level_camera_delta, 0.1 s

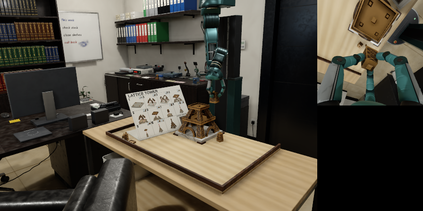R 312 324 1377, 3 100 -3, 74 0 68, 33, tips 0 -24 151, 22 13 152, -21 12 152. Base. Camera 594, -1 26 96, 100 4 0

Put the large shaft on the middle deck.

R461481515501500501485t500513494i480489490m521490489 B500500500
